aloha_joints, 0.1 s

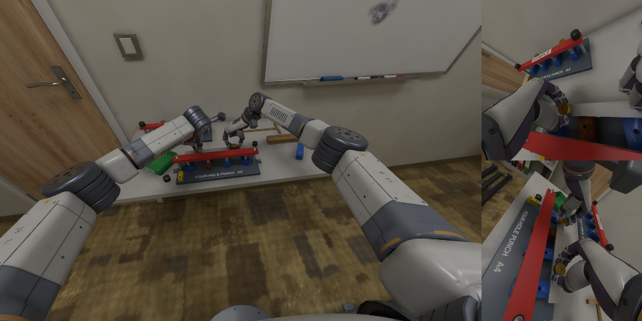R joints 81 15 -79 41 108 -66 -55, 715 -77 54, 0 0 -100, 29 96 0, 20, tips 17 28 124, 24 62 125, 6 63 125, -10 41 56, -22 42 51. L joints 76 13 -75 66 37 -86 77, 716 83 54, 1 0 -100, -89 -45 0, 20, tips 13 -28 124, 24 -63 126, 6 -63 124, -10 -42 57, -22 -41 52. Torso joints 558. Base. Head -9 44. Camera 131 -13 519, 71 -12 -69, -16 -99 0
[1.332, 0.230, -1.317, 1.155, 0.644, -1.503, 1.351, 0.21, 0.013, -0.028, 0.124, 0.024, -0.063, 0.126, 0.006, -0.063, 0.124, -0.010, -0.042, 0.057, -0.022, -0.041, 0.052, 1.422, 0.270, -1.386, 0.711, 1.885, -1.144, -0.961, 0.21, 0.017, 0.028, 0.124, 0.024, 0.062, 0.125, 0.006, 0.063, 0.125, -0.010, 0.041, 0.056, -0.022, 0.042, 0.051, 0.558, 0.000, 0.000, 0.000, -0.160, 0.761]

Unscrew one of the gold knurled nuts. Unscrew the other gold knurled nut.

[1.334, 0.210, -1.318, 1.133, 0.633, -1.530, 1.384, 0.26, 0.014, -0.025, 0.124, 0.024, -0.066, 0.126, 0.006, -0.066, 0.124, -0.009, -0.041, 0.057, -0.021, -0.041, 0.051, 1.424, 0.251, -1.373, 0.666, 1.899, -1.182, -1.026, 0.24, 0.016, 0.026, 0.124, 0.024, 0.064, 0.125, 0.006, 0.066, 0.125, -0.010, 0.041, 0.057, -0.021, 0.041, 0.052, 0.558, 0.000, 0.000, 0.000, -0.160, 0.761]
